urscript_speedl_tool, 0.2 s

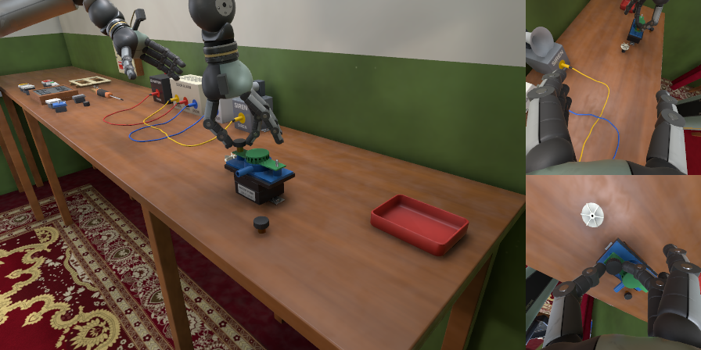R -59 233 637, 10 99 0, 99 -10 -2, 23, tips 0 -21 145, 23 77 145, 0 20 147, -23 79 145. L -284 145 924, 63 59 -50, -56 -9 -82, 126, tips 0 76 145, 23 -74 147, 0 -74 147, -23 -74 147. Base. Camera 335, -2 44 90, 100 5 0

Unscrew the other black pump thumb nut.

speedl(in_tool([0.001, 0.000, -0.007, 0.02, -0.14, 1.57]), a=5) # right
rq_move(206) # right
set_thumb([0.000, -0.011, 0.001]) # right
set_index([0.000, 0.000, 0.000]) # right
set_middle([0.000, 0.012, -0.003]) # right
set_ring([0.000, 0.000, 0.000]) # right
speedl(in_tool([0.000, 0.000, 0.000, 0.00, 0.00, 0.00]), a=5) # left
rq_move(0) # left
set_thumb([0.000, 0.000, 0.000]) # left
set_index([0.000, 0.000, 0.000]) # left
set_middle([0.000, 0.000, 0.000]) # left
set_ring([0.000, 0.000, 0.000]) # left
set_base([0.000, 0.000, 0.00])
